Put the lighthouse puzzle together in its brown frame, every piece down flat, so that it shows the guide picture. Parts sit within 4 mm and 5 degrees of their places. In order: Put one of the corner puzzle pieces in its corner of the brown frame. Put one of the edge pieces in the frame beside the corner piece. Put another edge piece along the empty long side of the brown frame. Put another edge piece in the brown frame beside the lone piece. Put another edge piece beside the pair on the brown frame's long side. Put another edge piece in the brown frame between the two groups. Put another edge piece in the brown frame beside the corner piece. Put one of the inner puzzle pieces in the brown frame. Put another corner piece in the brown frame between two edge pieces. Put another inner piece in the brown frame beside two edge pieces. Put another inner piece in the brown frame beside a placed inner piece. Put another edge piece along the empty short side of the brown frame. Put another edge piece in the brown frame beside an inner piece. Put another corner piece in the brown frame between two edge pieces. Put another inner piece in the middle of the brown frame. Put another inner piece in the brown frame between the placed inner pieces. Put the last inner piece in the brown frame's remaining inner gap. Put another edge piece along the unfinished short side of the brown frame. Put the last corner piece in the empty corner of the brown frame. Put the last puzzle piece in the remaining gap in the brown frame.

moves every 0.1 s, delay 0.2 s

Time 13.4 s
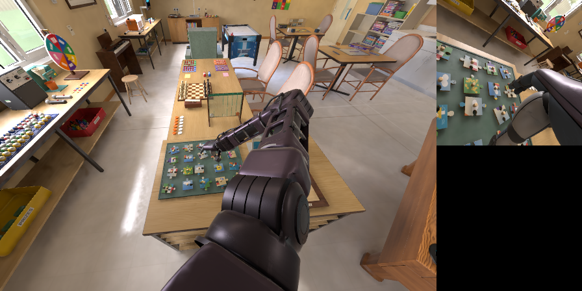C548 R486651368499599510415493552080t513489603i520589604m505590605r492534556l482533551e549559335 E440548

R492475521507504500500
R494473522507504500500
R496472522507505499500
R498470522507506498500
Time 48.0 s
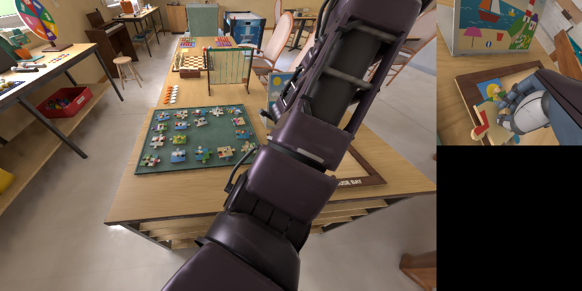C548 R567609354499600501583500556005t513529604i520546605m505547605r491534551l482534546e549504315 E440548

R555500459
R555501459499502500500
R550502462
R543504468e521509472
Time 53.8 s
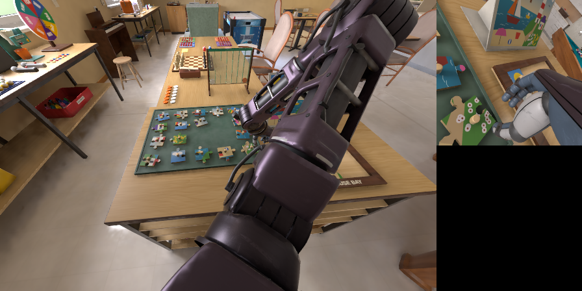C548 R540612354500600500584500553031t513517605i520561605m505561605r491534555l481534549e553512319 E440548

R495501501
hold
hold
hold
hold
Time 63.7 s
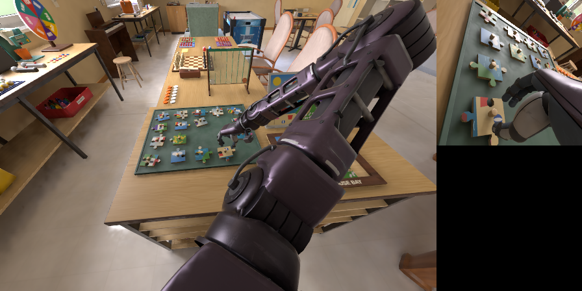C548 R508612351500600500409500542031t513517604i520561605m505561605r492534555l482533550e562518316 E440548

hold
R498506500t499505500i500495500m500495500
R496512499
R496516499i500495500m500495500
R497516500t500504500i500495500m500494500
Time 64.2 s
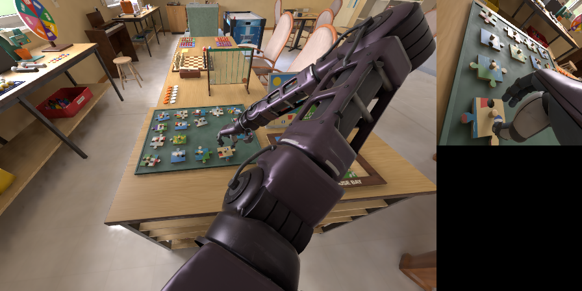C548 R507613351500600500409500542029t513518604i520560605m505560605r492534555l482533550e563519316 E440548

R498513500t500504500i500495500m500495500
R499509499t500504500i500495500m500494500
R499504499t500504500i500495500m500494500
Rt500504500i500495500m500494500
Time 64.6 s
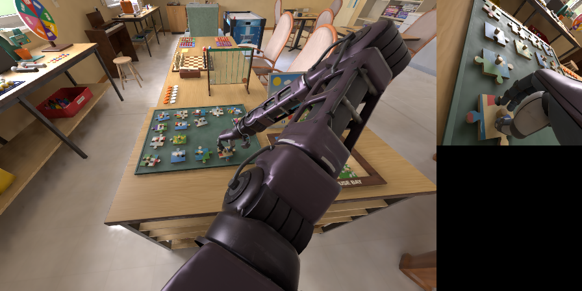C548 R506620351500600500409500542016t512524604i520553605m505553606r492534555l482533550e562523320 E440548

Rt500504500i500494500m500494500
Rt500505500i499494500m500494500
Rt500502499i499498499m500498499
Rt501505498i499498498m499498498r500500499l500500499
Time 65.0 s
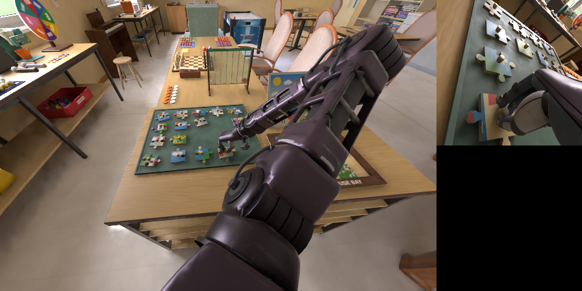C548 R506621351500600500409500542006t512528605i521547606m506546606r492534555l482533550e562524320 E440548

Rt501506498r500500498l500500498
R499497500r500500497
R499490499t500505499l500500498
R503483499501504500500
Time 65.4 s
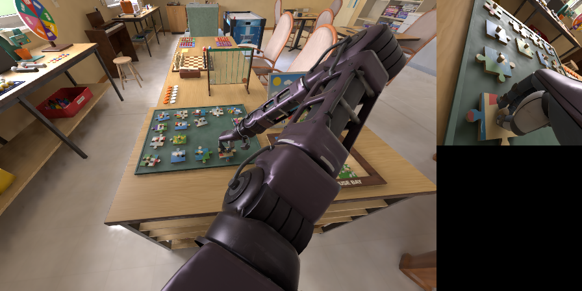C548 R506621351500600500409500542005t513528604i520547605m505545605r492534554l482533549e562524320 E440548

R510479499501511500500
R522480498500523500500t500504499r500501499l500501499
R537485496500537500500e501473476
R547490495500548500500
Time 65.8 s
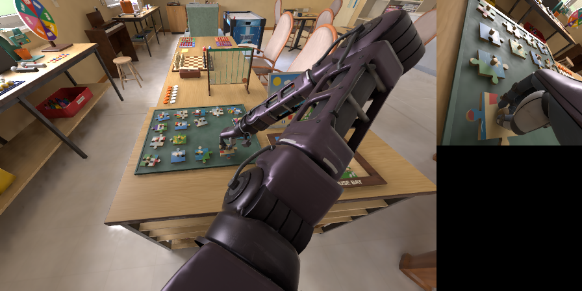C548 R508615351500600501412500548005t513529604i520547605m505545605r492534552l482533547e563519316 E440548

R550493493500552500500
R552496492500554500500
R551498490500554500500e495488492
R551499488500554500500e492490498
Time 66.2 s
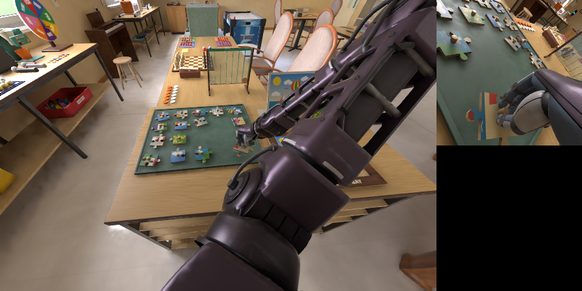C548 R526610349500600500457500590005t513529604i520547605m505545605r492534552l482534546e563508307 E440548

R551499486499554499500
R550499484499554499500
R550500483500555499500e498499501
R549500482500554499500e501501501
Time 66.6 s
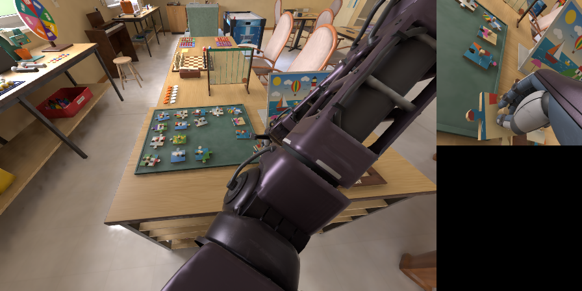C548 R548609344499600500531500595005t512529604i520547605m505545605r492534552l482534546e561504304 E440548

R549501480499554500500
R548501478499555500500
R546501476499555500500
R543502476499552499500
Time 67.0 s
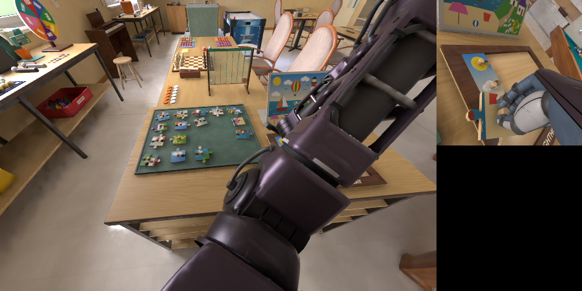C548 R569610337499600501589500546005t512529604i520547605m505545605r492534552l482534546e560503304 E440548

R539503478499547500500e497508513
R531505482500537500500
R521507488500525500500
R511507493499514500500
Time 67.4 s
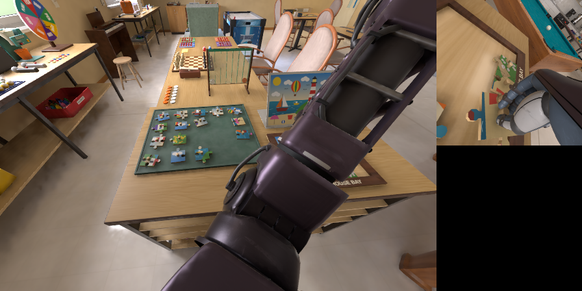C548 R587610327499600500597501474005t512529604i520547605m505545605r492534552l482534546e558504308 E440548

hold
R499501499500501499500
hold
hold
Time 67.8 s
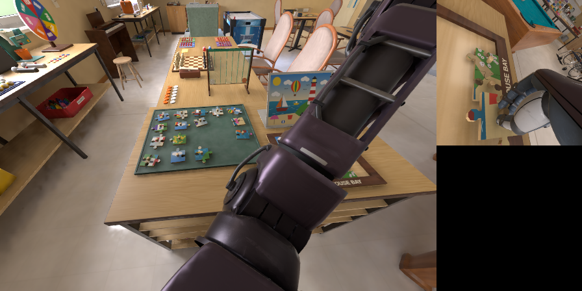C548 R593613324499600500587501451005t512529604i520547605m505545605r492534552l482534546e560508309 E440548

R499500500500500500500t499504498m501499499r500500499
R499502500
R499504500500500501500
R499505500
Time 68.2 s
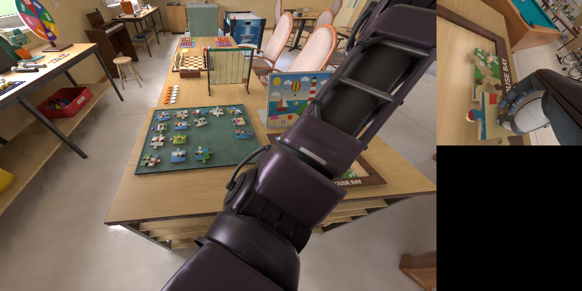C548 R593613324500600500587500451005t512529604i520547605m505545605r492534551l482534546e560508310 E440548

R499505500499499502500
R498505500
R498505499
R499505499
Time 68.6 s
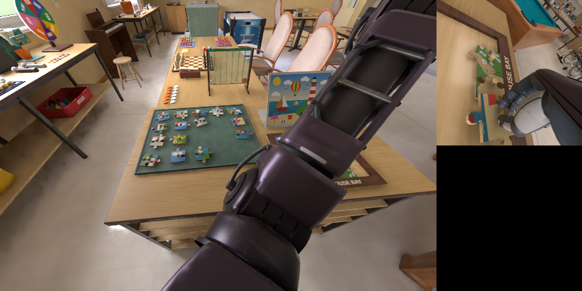C548 R593615324498600500587502451005t512529604i520547605m506546605r492534551l482534546e561509310 E440548

R499505499
R499504500
R499503500
R499503500
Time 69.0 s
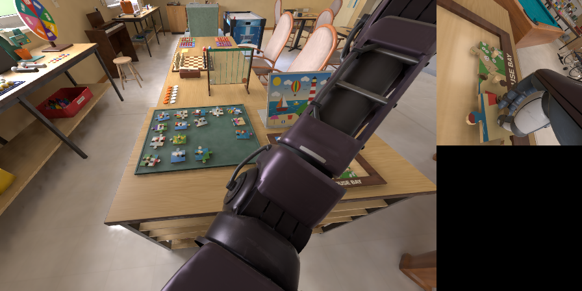C548 R593618324497600499588502452005t512529604i520547605m506546605r492534551l482534546e561511312 E440548

R499504500t501504500
R499505499500499500500
R499505499500498500500
hold
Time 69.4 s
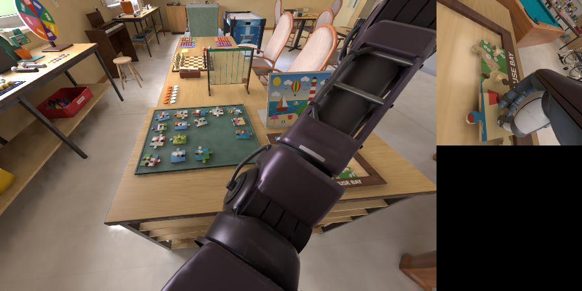C548 R593619324497600499588502452005t512528604i520546605m506545605r492534551l482534546e562513313 E440548

hold
hold
Rt500502499i499499500m500499500
Rt499500500i500499500m500499500
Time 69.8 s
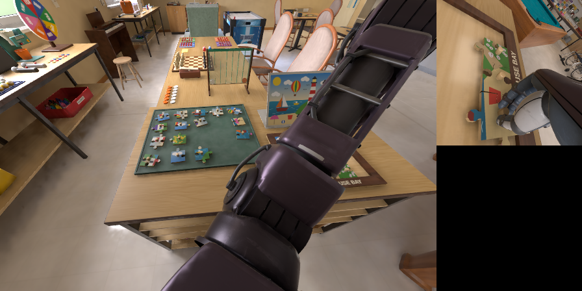C548 R593621324497600499588502453005t512528605i520547605m506546605r492534551l482534546e562513313 E440548

R499499500t500498500i500502500m500502500
Rt500496500i500504500m500504500
R499498500t501490500i500512500m500514500r500500501l500500501
R499497499t501490500i500512500m500514500r500500502
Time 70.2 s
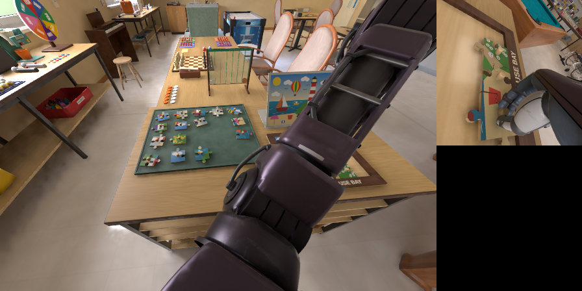C548 R593621324497600499588502453007t512527605i521548606m506546605r492534551l482534546e561513313 E440548

R499491499t500494500r500499503
R497486500500499500500t500498500l500500501
R491483505500493500500r500500502l500500501
R483484512500486500500r500500502l501499503
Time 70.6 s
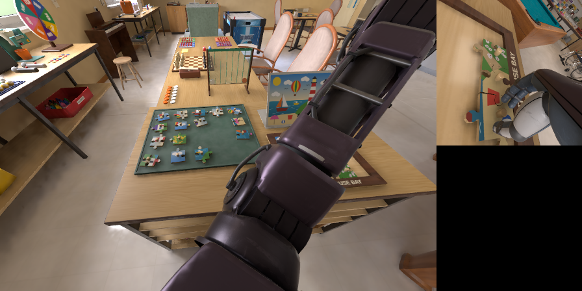C548 R593619324497600499588502453030t512518605i520560605m506560605r492534553l482534547e561512312 E440548

R471487524501473500500
R460492534501462500500e489491501
R452495539502455500500e493496502
R449497541502452500500e497500502
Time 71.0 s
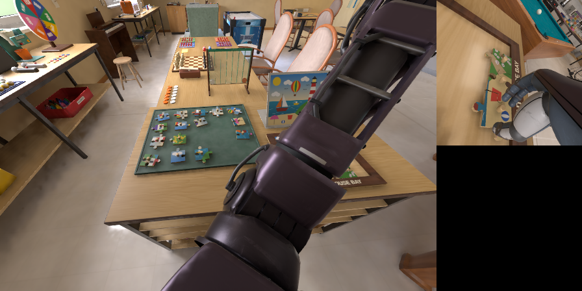C548 R587613329497600499596502473031t512517605i520561605m506562605r492534555l482533550e557506311 E440548

R449498542502451500500e499503504
R449499542502451500500
R449499542501452500500
R449500542501452500500
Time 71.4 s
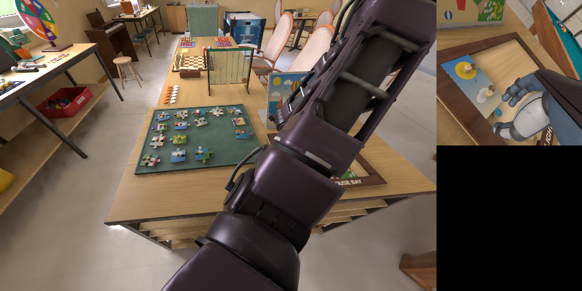C548 R567611346498600499592502538031t512517605i520561605m506562605r492533556l483533550e555505312 E440548

R449500542502451500500
R449500542502451500500
R454500538501456500500
R459501533501461500500
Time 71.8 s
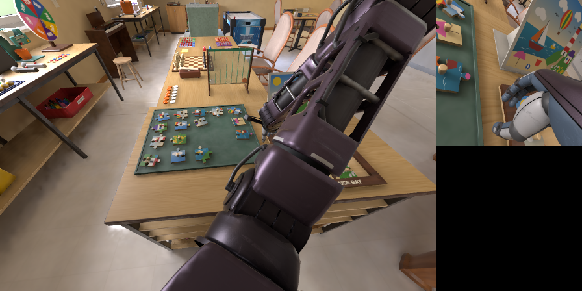C548 R547611363499600499547501588031t512517605i520561605m506562605r492533556l483533550e555508315 E440548

R470503524501471500500
R482503515501482500500
R491502507500491500500
hold
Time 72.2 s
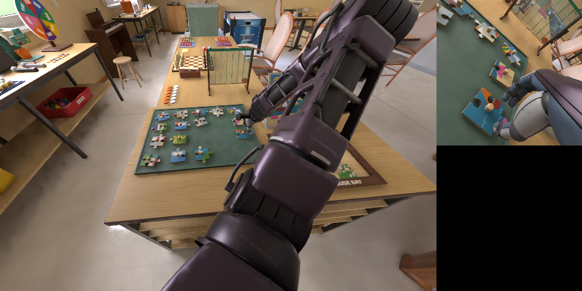C548 R531612377500600500494500600031t512517605i520561605m506562605r492533556l483533550e553513320 E440548

hold
hold
R500506500t500506500i500495500m499495500
R500513500
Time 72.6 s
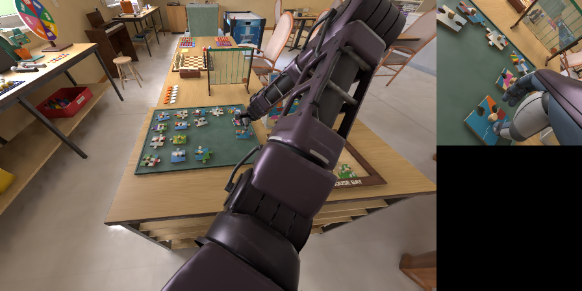C548 R528612379500600500486500599031t512517605i520561605m506562605r492533556l483533550e553514322 E440548

R500517500t500506500i500494500m500495500e504515507
R500516499t500505500i499494500m500495500e503515507
R500513499t500504500i500494500m500495500e503512505
R500508499t500505500i500494500m500495500e502509503
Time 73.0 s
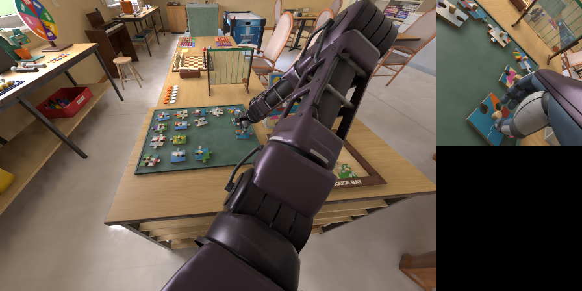C548 R528617379500600500486500599021t512523605i520556605m505557605r492533556l483533550e554518323 E440548

R500504499t500505500i500494500m500495500
Rt500505500i500494500m500495500
Rt500506500i500494500m500495500
Rt500500499i499499499m500494499
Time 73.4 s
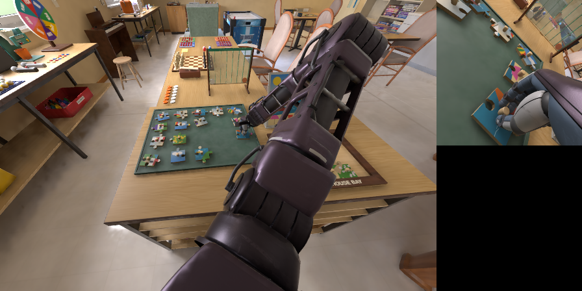C548 R529621379500600500486500599009t513528605i520549606m505551605r492533556l483533550e555521324 E440548

Rt501505498i499496498m500498498
Rt501507497r500500498l500500498
Rm500500499
R499496499r500500497l500500498
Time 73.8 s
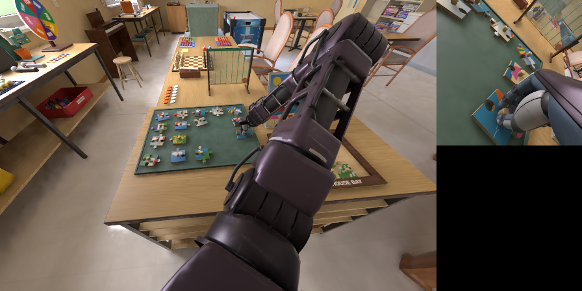C548 R529621379500600500486500599005t512528605i520546606m505547606r492533556l483533550e555521324 E440548

R499490499m500497499l500500498
R503484496500504500500
R510479490500510500500
R522479479500520500500t501506499r500501499
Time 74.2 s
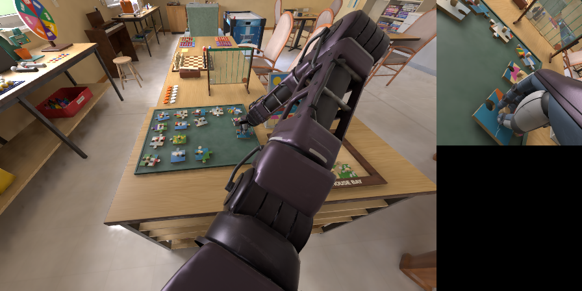C548 R529619379500600500486500599004t512530604i521546606m505549605r492533553l482533548e554520324 E440548

R537484467500531500500
R547490458500540500500e507481479
R552494454500545500500e505484481
R554497453499546500500e504487484
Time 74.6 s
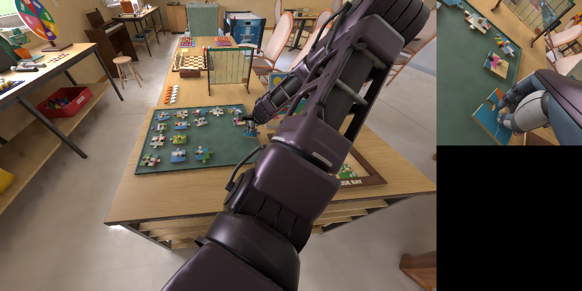C548 R538611371500600500513500599004t512530605i521546606m505548605r492534552l482533547e556511317 E440548

R554499453499546500500e503491487
R551501455499545499500
R546503459499541499500
R537505467499532499500
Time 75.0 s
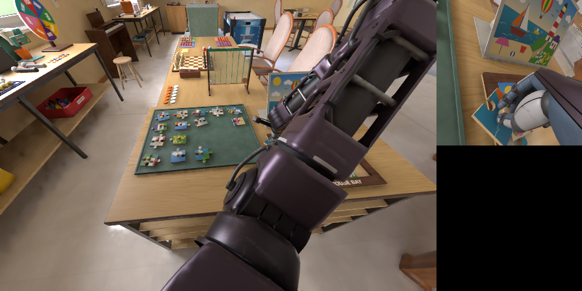C548 R560610352499600500570501571004t512530605i521546606m505548605r492534551l482533547e558506309 E440548

R525507477499522499500
R514507487499513499500
R505504495
hold
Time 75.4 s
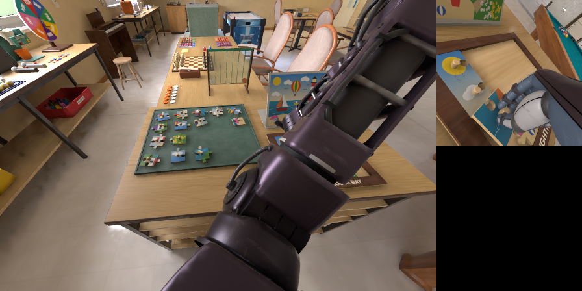C548 R575612339499600500595501532004t512530605i521546606m505548605r492534551l482533547e560506307 E440548

hold
R499500499
R499502499500501500500
R499504499
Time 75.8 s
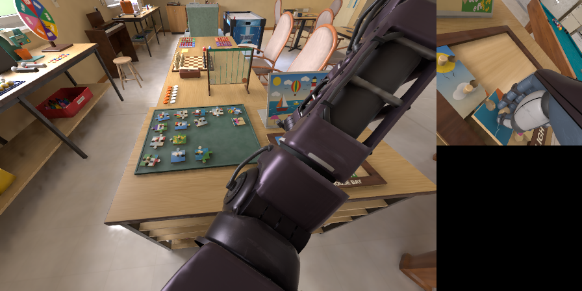C548 R577613337500600499596500528004t512530605i521546606m505548605r492534551l482533547e560506308 E440548

R498505500501502500500
R498506500
R498506499
R499505499
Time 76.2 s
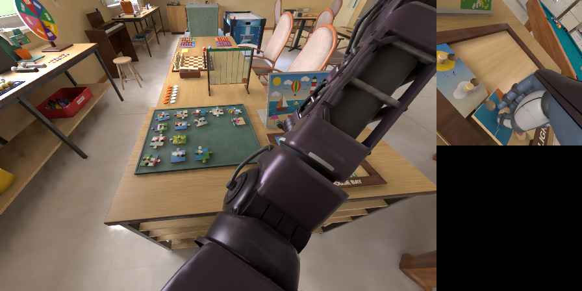C548 R577615337500600500597500526004t512530605i521546606m505548605r492534551l482533547e561508308 E440548

R499505500
R499505500500501500500
R499504499
R499503499
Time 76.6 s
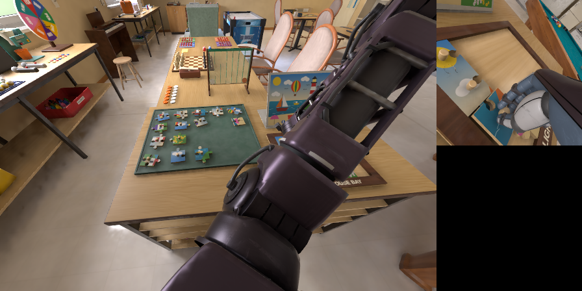C548 R577617337500600500597500525004t512530605i521546606m505548605r492534551l482533547e562510310 E440548

R498503499
R498504500
R499504500500501500500
R499504500500502500500e504506501
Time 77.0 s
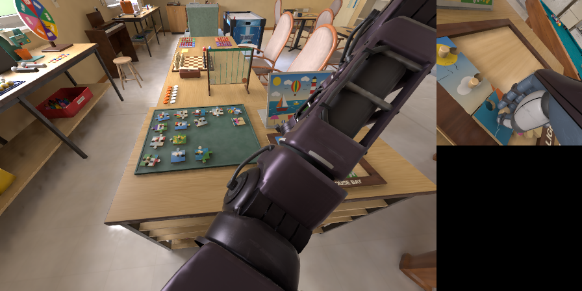C548 R577619337499600500597501525004t512530605i521546606m505548605r492534551l482533547e562512311 E440548

hold
hold
Rt502506498
R499499500t501503500i499499500m500499500
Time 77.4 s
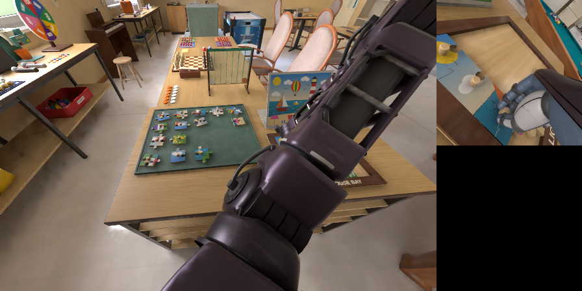C548 R577620337499600500597501523004t512530605i521546606m505548605r492534551l482533547e564513311 E440548

Rt500499500i500501500m500501500
Rt500497500i500502500m500503500
R499499499t500495500i500504500m500505500
R499497499t500488499i502515499m500513499r500500501l500500501
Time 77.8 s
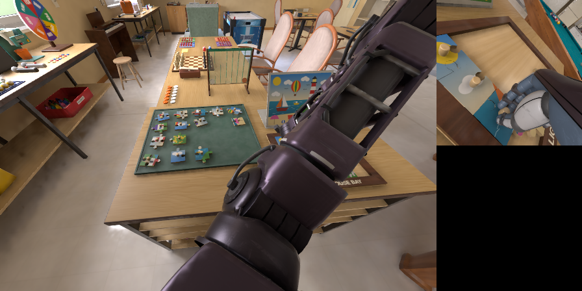C548 R577620337499600500597501523006t512529605i521547606m505549606r492534551l482533547e564513311 E440548

R499491499i500513500m500510500r500500502
R497486500i499509500l500500501
R491484503500496500500t500498500r500500502l500500501
R482484507500491500500l500500501
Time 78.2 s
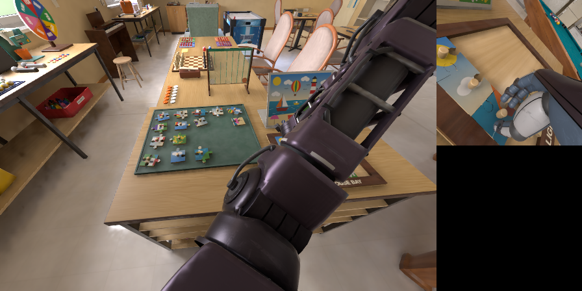C548 R577618337499600500597501523029t512519604i521560606m505561605r492534553l482533548e563512310 E440548

R469487514500484500500r499500502l500500501
R456492520500477500500l500500501
R448495524501473500500r500500501l500500501
R445497524501472500500
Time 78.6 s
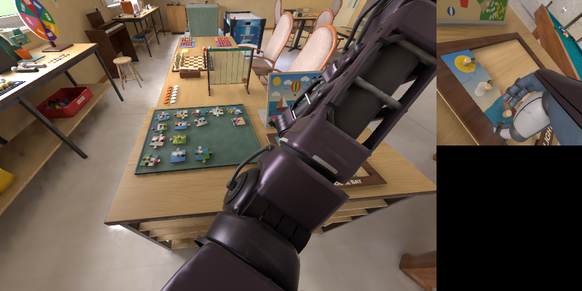C548 R568612342500600500592501539031t512518604i520561606m505561605r492534555l482533549e561507308 E440548

R444498524500472500500
R445499525500471500500
R444499525500471500500
R444500525501471501500
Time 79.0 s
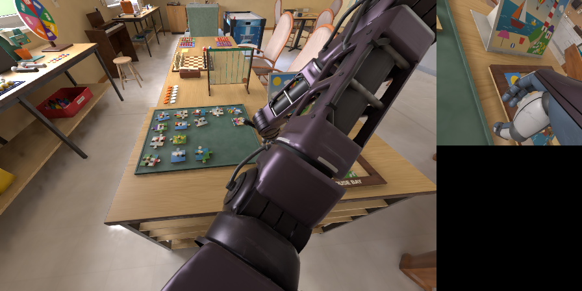C548 R546611352500600500570500572031t512518605i520561606m505561605r492534555l482533550e558509313 E440548

R445500525501472501500e490513518
R445500525500471501500e488513518
R445500524500471500500
R445500524501471500500
